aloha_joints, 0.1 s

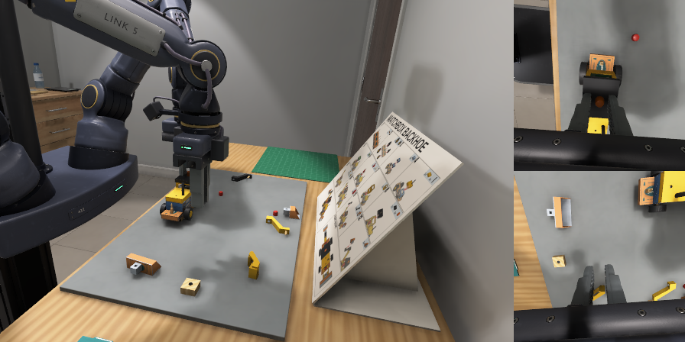R joints 2 34 20 89 -33 68 31, 501 -157 130, 0 0 -100, -1 100 0, 14. L joints -16 35 20 105 -34 58 -34, 400 24 103, 0 -1 -100, 100 0 0, 22. Torso joints 463. Base. Camera 686 -623 369, -17 92 -35, 98 21 7
[-0.275, 0.619, 0.353, 1.831, -0.588, 1.007, -0.593, 0.20, 0.036, 0.600, 0.347, 1.560, -0.584, 1.178, 0.533, 0.13, 0.463, 0.000, 0.000, 0.000]

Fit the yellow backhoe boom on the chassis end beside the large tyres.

[-0.275, 0.612, 0.356, 1.828, -0.582, 1.017, -0.596, 0.20, 0.029, 0.609, 0.344, 1.549, -0.584, 1.181, 0.547, 0.21, 0.463, 0.000, 0.000, 0.000]
